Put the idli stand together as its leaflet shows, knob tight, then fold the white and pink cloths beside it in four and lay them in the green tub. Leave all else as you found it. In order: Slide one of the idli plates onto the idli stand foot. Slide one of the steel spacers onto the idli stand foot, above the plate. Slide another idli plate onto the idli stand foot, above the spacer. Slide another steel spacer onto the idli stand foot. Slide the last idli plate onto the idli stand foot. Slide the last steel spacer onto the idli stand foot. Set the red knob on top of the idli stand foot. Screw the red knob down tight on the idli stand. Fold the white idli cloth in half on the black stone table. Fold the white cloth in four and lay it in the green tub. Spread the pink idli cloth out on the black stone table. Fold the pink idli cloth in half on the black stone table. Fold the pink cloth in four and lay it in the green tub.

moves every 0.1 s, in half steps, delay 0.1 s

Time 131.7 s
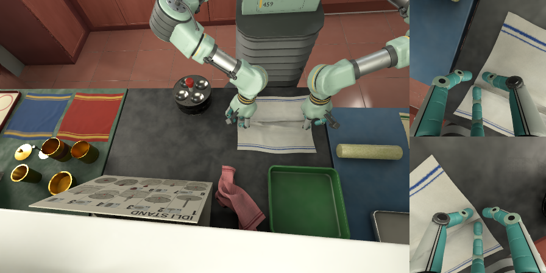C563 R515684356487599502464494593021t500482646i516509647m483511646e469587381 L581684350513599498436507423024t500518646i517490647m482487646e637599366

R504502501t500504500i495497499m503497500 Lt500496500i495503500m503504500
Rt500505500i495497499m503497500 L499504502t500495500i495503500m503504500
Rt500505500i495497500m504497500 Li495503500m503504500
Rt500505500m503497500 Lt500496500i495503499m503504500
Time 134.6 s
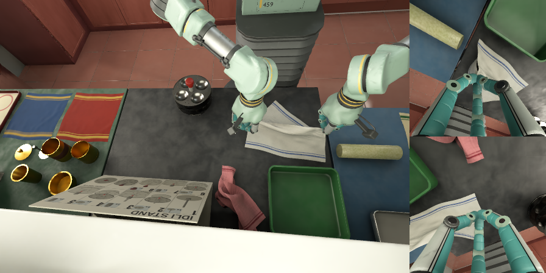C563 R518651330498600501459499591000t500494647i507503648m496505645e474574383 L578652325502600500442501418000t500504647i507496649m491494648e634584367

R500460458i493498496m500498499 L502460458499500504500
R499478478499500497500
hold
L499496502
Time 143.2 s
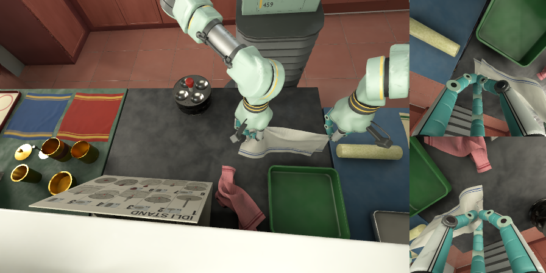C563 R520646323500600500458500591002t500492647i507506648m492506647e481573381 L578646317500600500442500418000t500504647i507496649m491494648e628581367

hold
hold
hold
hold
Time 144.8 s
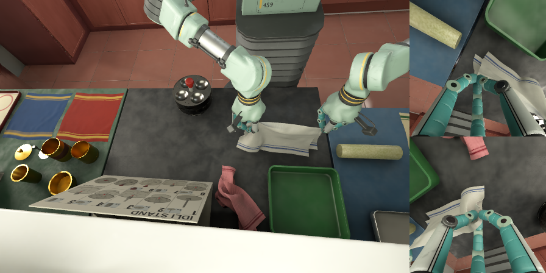C563 R519658336503600493458508590002t500492647i507506648m492506647e467576385 L579658331496600494443493418000t500504647i507496649m491494648e643587369

R510554599471500503500 L508554598471500503500
R508560592471500503500 L508560592471500505500
R508560581474500501500e501522492 L506560580475500504500
R508556568478500501500e510532484 L505556570480500503500
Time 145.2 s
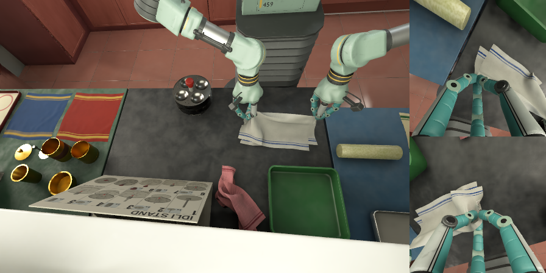C563 R521667352501597477457522588002t500491647i508506648m492506647e462577388 L581667347495597477443479421000t500504647i506496649m491494648e651591372

R507556558481500500500e516538480 L505554559482500502500
R507556553483500500500 L504554554483500500500
R504552548485500501500 L504552548485500501500
R504544542487500502500 L502544541487500502500
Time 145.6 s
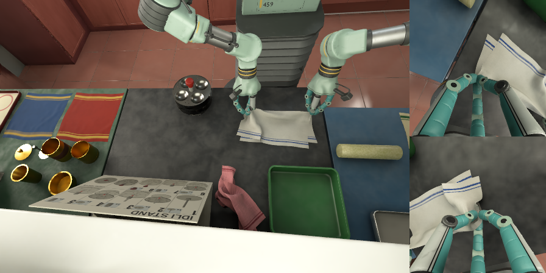C563 R522677363501594465457532585002t500491647i508506648m492506647e463582385 L582677357494594466443469424000t500503647i506496649m491494648e651598371

R503528529 L501528528
L501514515
R501502504498500499500 L500502506498500499500
hold
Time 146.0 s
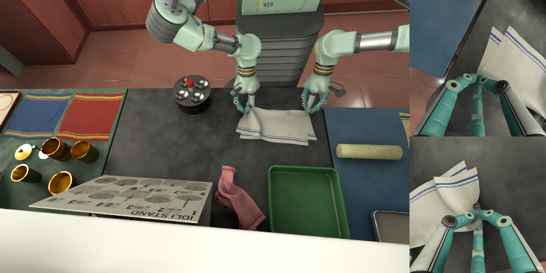C563 R522683368500591460457537583002t500491647i508506648m492506647e466588382 L582683363493592461443464426000t500503647i506496649m491494648e650603370

hold
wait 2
Lt500489494m514509491
Rt500503496i493495494m505496495 Lt500498497i493505493m506505494
Rt500487499i509504498m490505499 Lt500517500i510495497m491496498
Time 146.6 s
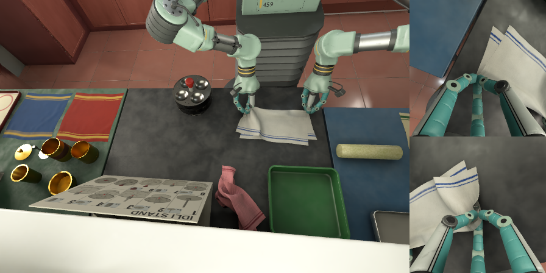C563 R522683368501591459457537582002t500491647i508506648m492506647e466588382 L582683363493592460443464426000t500503647i506496649m491494648e649603370

Rt500476500i520511499m480511500 Lt500525500i521488498m481490499
Rt500476500i523513500m478512501 Lt500527500i522488500m480488501
Rt500486500i515508500m486508501 Lm486492501
Rt500496500m489506501 Li507496500
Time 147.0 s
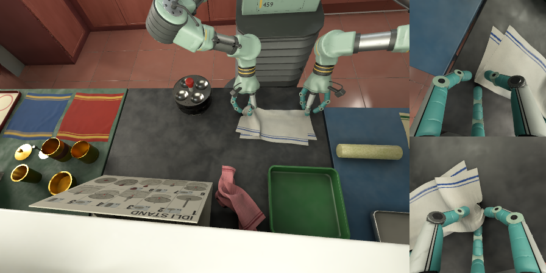C563 R522683368501591459457537582037t500470647i523514647m479512645e466588382 L582683363493592460443464426037t500527647i522487646m477487646e649603370

Ri502501500m490506502 Lt500502500m494496501
Rm490507502 Lm494496501
Rm490507503 Lm493496501
Rm490507503 Lm493496502
R501500503m489508503 Lm493495502
R501498504m488508503 L499494502
R502484507m488509503 L500474506m493495502
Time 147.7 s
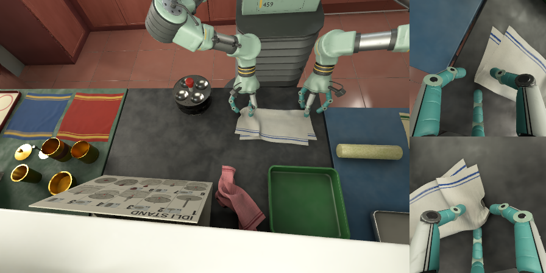C563 R522683368501591459457537583049t500466647i529517646m474514645e466588382 L582682363493592460443464426050t500534647i529483647m473485645e650603370

R503466510m488509503 L497452508503500499500m493495502
R515446512499502497500 L481438489515506499500m498498501
R528436510498506495500m500500501e515454505 L461438467530512500500m503502500
R551448505495512490500m506495499 L438456440547516500500m504503499
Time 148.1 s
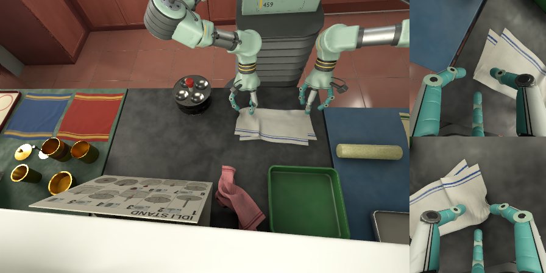C563 R523678369501591459458537583058t500466647i529517646m463523648e466585383 L582677363493592462443466426056t500534647i529483647m466480647e650599371

R571468497493516485500m508494499 L425474425557518501500
R580486494492518480500 L420488419561520502500
R579492492492518480500m503498499 L423494422558520503500
R575494492493516483500 L430496429554518504500
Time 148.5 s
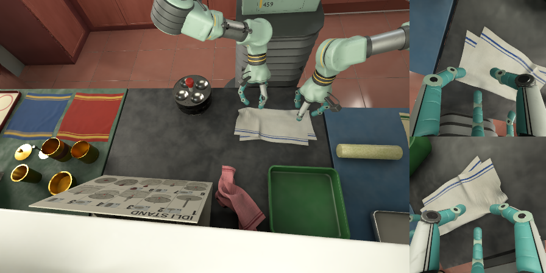C563 R533672368504590456467543584053t500466647i529517646m469518647e473582381 L571672352492599492435489425053t500534647i529483647m470483647e642596368

R567496490495514485500e550520479 L436498439548516502500
R556500486496510488500e541518485 L443498450542514502500
R545502482495510490500 L448500461538514501500
R540504478496508492500 L452502466535512502500
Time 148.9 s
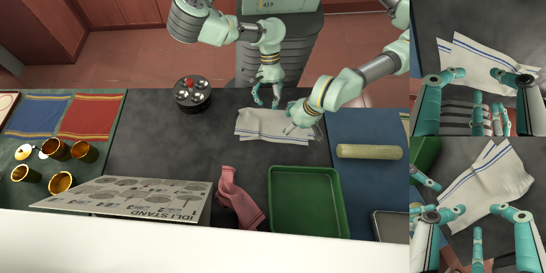C563 R545671366508588453479548585052t500466647i529517646m471517646e482586377 L559672342491597523428510431052t500534647i529483647m470483647e624599363

R535504474 L453504488527510501500
R528506469499502497500 L457508513
R519504477 L470508525
hold
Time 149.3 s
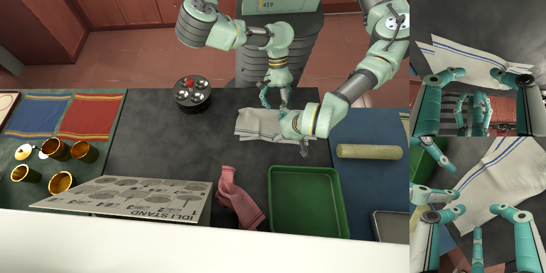C563 R551672362509587451484550585052t500466647i529517646m471517646e486588375 L551673339493591541424521439052t500534647i529483647m470483647e606603362

hold
hold
hold
hold
R485498512t500503500i498499500m502499500 L505496480t500497500i498501500m502501500
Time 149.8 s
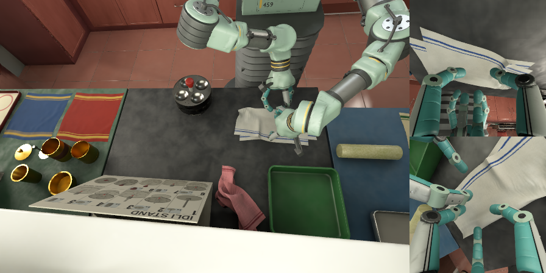C563 R553673360510587451484550585052t500466647i529517646m471517646e487589375 L549673341493591540424521439052t500534647i529483647m470483647e606603362

R466496520502500501500t500511500i491495500m509495500 L510494461498498499500t500495500i496502500m504502500
R439496517511498506500t500504499i496498499m504498499 L518492453492490499500t500495500m504502500
R420498504524496511500t500510496i487492495m513492495 L525494460484478497500t500495500i496502500m504502500
R407500486536496517500t500504500i496498500m504498500e419476531 L535496472475464491500t500495500i496502500m504502500
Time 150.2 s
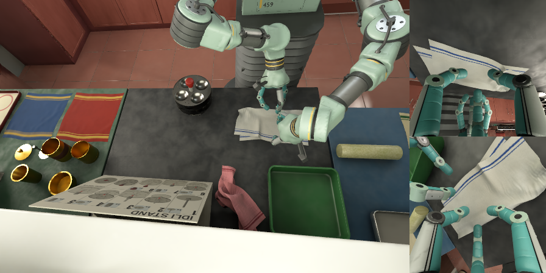C563 R546673362509588454483547586038t500473646i524514646m476514646e482589376 L551673335492592538426520436044t500529647i526485647m473485647e603604363

R405502475542496519500t500502502i499499502e430474530 L542500483468454489500i496502500m504502500
R405500469543494522500t500500501i500500501m500500501 L543500492463450489500t500497499i496502499m504502499
R407502469544494520500t500511496i486492494m514492494 L546502497463448489500t500490496i488507495m512507495
R409502470542494519500t500501500i500500501m500500501 L542500500463446489500t500500501i500501500m501501500
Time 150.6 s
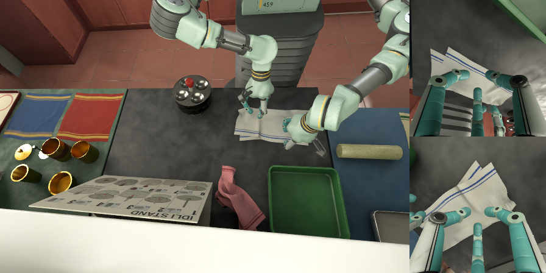C563 R530674358499597476476523594028t500478646i519511646m481511646e470584381 L557673331490598518446510417033t500524646i521488646m478487646e616600362

R413502471540496518500t500497501 L543500498463446489500t500503502
R426500476535496516500t500494502i507504503 L540502499463448489500t500505502
R445500483528496512500 L537502498467452491500
R469500491 L526500499477466494500
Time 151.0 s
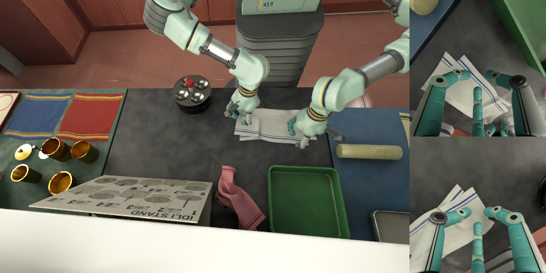C563 R515675354489599498472499596028t500478646i519511647m481511647e466583383 L565674329495600495474493404033t500525647i521488646m479488646e627596364

R486498497
hold
hold
hold
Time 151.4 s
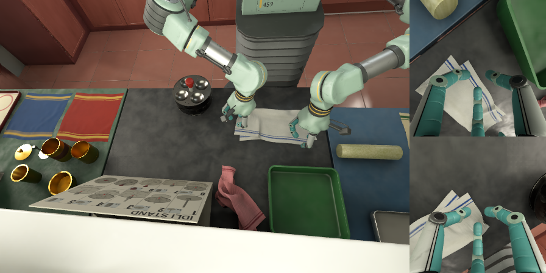C563 R512675353488599503472493596030t500477646i520511647m481511647e466583383 L567674329498599487484486402033t500525647i522488646m479488646e630595365

R496512499499496502500 L501514503
R491526495499492502500 L501528503
R490538492501490503500 L501542503
R490540492499492502500 L500542500
R493538495 L499536502
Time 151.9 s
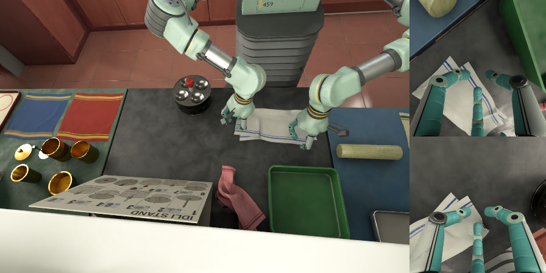C563 R511678352487599503468493595030t500477646i520511647m480511647e467585382 L567678329498599487484487402033t500525647i522488646m479488646e630598364

R496530499 L501530503
R499518502500498500500 L501518504
R501508503 L501508503
hold
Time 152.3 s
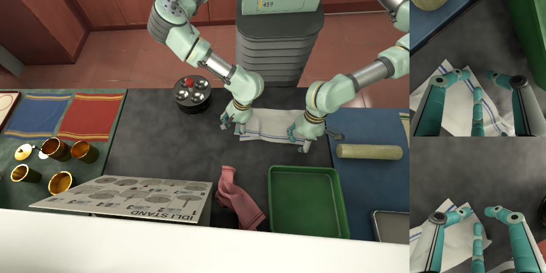C563 R510684351486599502467493594029t500477646i520511647m481511646e467589381 L567684329498599487484487402033t500525647i522488646m479488646e629602364

Li500499501
R499502502m498500500
Lm499499501
Rt500503501i496498500m502498501 Lt500495500i497501501m503501501
R501502503t500504501 L499502504i496502501
R501502503t500504500i496498500m503498500 L496502505t500495500i495502500m504502500
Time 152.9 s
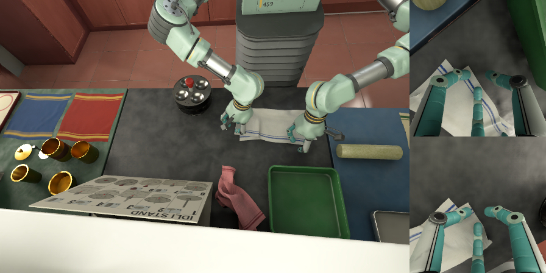C563 R510684351486599502466493594028t500478646i519511647m481511646e467589381 L567684329498599487484487402031t500524647i521489647m479488646e629602364

R503504503t500505500i496497500m504497500 L495502507t500495500i495502500m505502500
Rt500505500i496497500m504497500 L495502507t500495500i495502500m504502500
R503502503t500505500i496497500 L495502507t500495500i496502500m504502500
R503502503t500505500i495498500m504497500 L495502509t500495500i496502500m504502500
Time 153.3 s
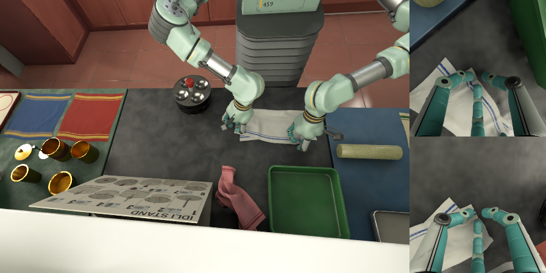C563 R511684351486599502466493594016t500484646i514508647m486508646e468589381 L567684329498599487484487402018t500517647i515492646m485491646e629602364

R503502503t500504500i495498500 L493502508t500495500i496502501
R503502503t500504500i495498499m503498500 L493502508t500495500i496502501m503502501
R503502503t500504501i495497500m503498501 L493502508t500495500i496502501m503502501
R503502503t500504501i496497500m503498501 L495502509t500494499i496502500m503502500
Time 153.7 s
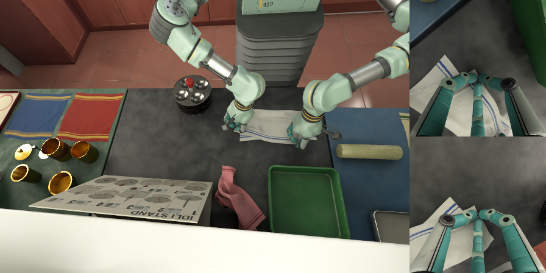C563 R511684351486599502466493594005t500490646i509505647m491506646e468589381 L566684330498599487484486402006t500510647i509496646m489494646e628602364

R503502503t500505500i495497500m504497500 L495502509t500494500i495502500m504502500
R505504504i494496499m505496500 L495502509t500494500i494502500m504502500
Rt500501499m501498499 Lt500494499i498499499m505502500
Rt500511494i486491491m512492492 L496504505500500500500t500493498i498499499m506503499
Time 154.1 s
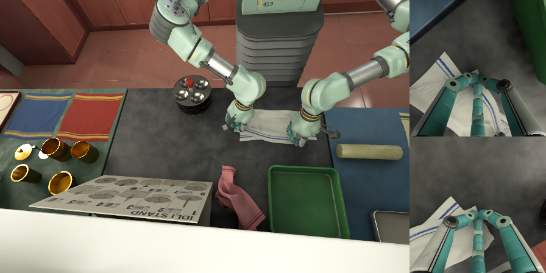C563 R512684351486599502466493594001t500492648i508505649m493505648e468589381 L565684331498599486484486402000t500507648i507498648m491495647e628602364

Rt500520489i476486482m521486484 Lt500495497i495501498m503502498
Rt500525484i470482474m528483477 Lt500488493i484507492m512508492
Lt500480487i475512483m521513484
Rt500524485 L501504504t500474483i469515476m527517477
Ri471481475m527482478
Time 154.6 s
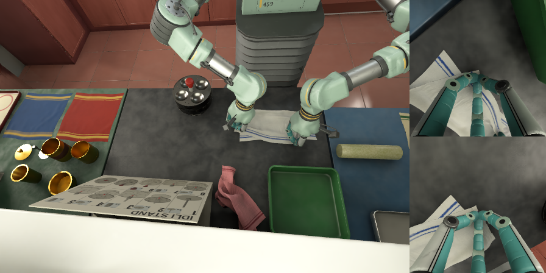C563 R512684351486599502466493594000t500494647i506506649m494506647e469589381 L564684331498599486484486402000t500505648i507498648m493495647e627602363

Lm526516479
Li469515476
Lm524516481
Lt500476484m523516481
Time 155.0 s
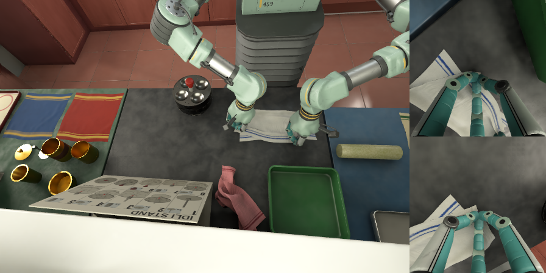C563 R512684351486599502466493594000t500494647i505506648m494506647e469589381 L564684331498599486484486402000t500504647i509499648m497495645e627602363

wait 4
R501492503 L504490506500498500500
R504480501500498500500 L506476508500496500500
R506470502 L507466511
R508466503t500518490i478484483m520486485 L506460513500496500500
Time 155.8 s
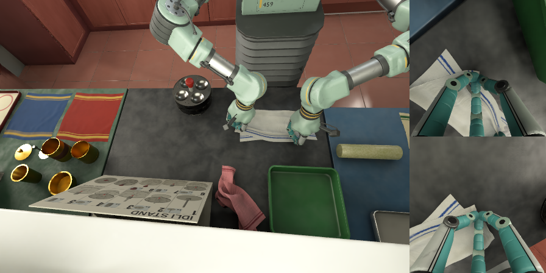C563 R512683351486599503466493594000t500494647i505506648m494506647e469589381 L565683332498599486486486402000t500504647i509500648m498494645e628601364

R505474504500498500500t500512494i486489489m513490491 L504470512
hold
hold
hold
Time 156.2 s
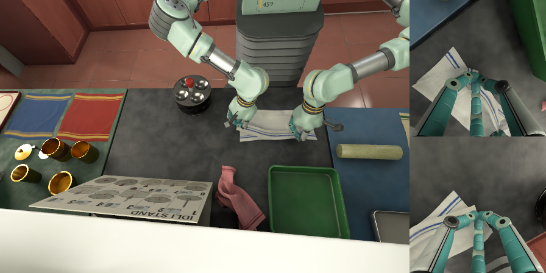C563 R513679351486599502464493593000t500494647i505506648m494506647e469586381 L565678333498599486487486402000t500504647i509500648m498494645e629598364

hold
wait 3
Ri486490491
hold
hold
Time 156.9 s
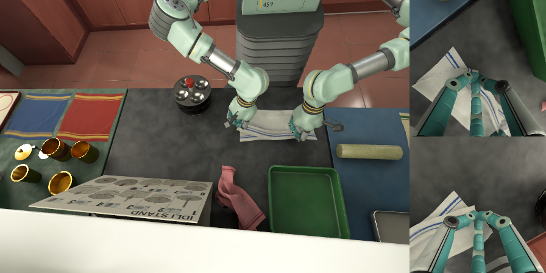C563 R513679351486599502464493593000t500493647i505505647m494506647e469586381 L565678333498599486487486402000t500504647i509500648m498494645e629597364

hold
Ri486490490
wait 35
R504488501500496500500 L508484513500496500500
R508480501500492500500 L519472526500492500500
R515480495500488500500 L529464533500486500500
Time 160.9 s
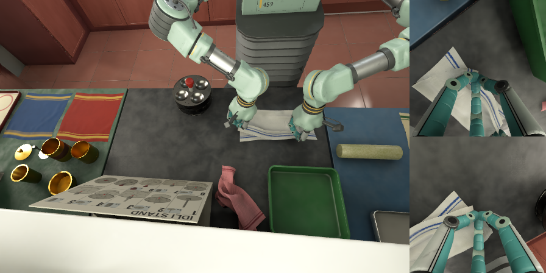C563 R513679351486599502464493593000t500493647i505505648m494506647e469586381 L565678334498599487487486402000t500504647i509500648m498494645e629597364

R519490490499488502500 L532470535500484500500
R516506484499490502500 L529494519500482500500
R510516484500492500500 L523520500500486500500
R505524487 L515538486500490500500
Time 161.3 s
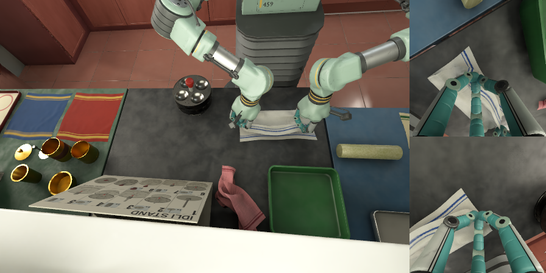C563 R516677349485599501458493591000t500493647i505505648m494506647e472585380 L570673338499599486496486401000t500504647i509500648m498494645e635594366

R500526487498496499500 L509542482500494500500
R501524490 L503540484500496500500
R500522494 L500536487
L501524492
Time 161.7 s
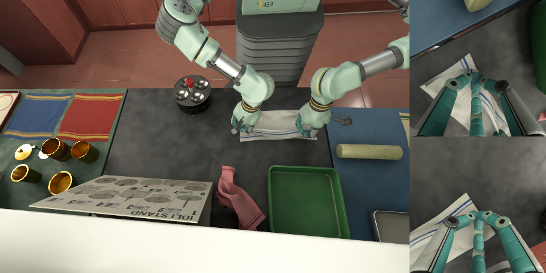C563 R516682346486599501456493589000t500493647i505504648m494506647e473588379 L572681336500599486501486401000t500504647i509500648m498494645e635599365

R500506500
hold
hold
hold
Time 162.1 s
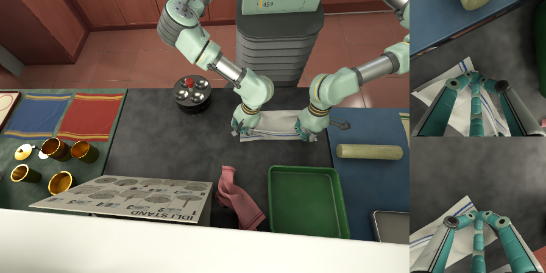C563 R516684346486599500455493589000t500493647i505504648m494506647e474589379 L572684334500599486501486401000t500504647i509500648m498494645e635601365

L499500502500498500500
hold
Rt500513493i485490489m515489490 L499498502
Rt500516491i482488487m517487488
Ri481487486m519487487
R500498500t500509494i488492491m511491491 L502498501t500486489i477509483m514512487
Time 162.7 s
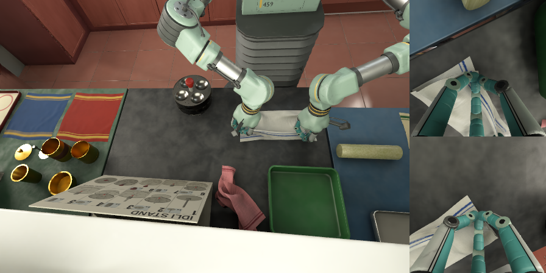C563 R516684346486599500455493589000t500494647i505504647m494506647e474590379 L572684334500599486502486401000t500504647i509500648m498494645e634601365

R501498498t500493498i505501497m496500497 L504498501t500506497i497498495m495501498
R499498496t500481499i517509499m484507499 L506498500t500520499i513489498m481493501
R499498496t500479500i520511500m481509500 L508498501t500520501i516486500m477491503
R499496496i515509502 L508496503t500516501i515488501
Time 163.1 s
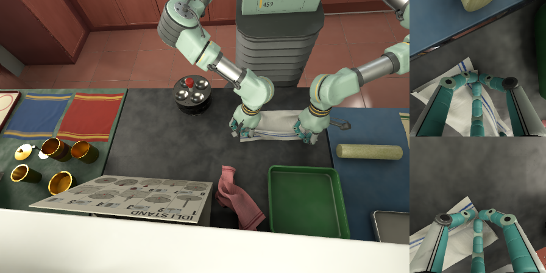C563 R516684345486599500455493589018t500481646i513508645m486508645e474590378 L573684334500599486502486401015t500517646i514494645m488492645e635601365

R499496496t500495500m493504501 L508496503i507494501m492496501
R499496496m497502501 L506496502t500503500
R499494496m499500501 L506494500
R501476498 L504476501e497478501
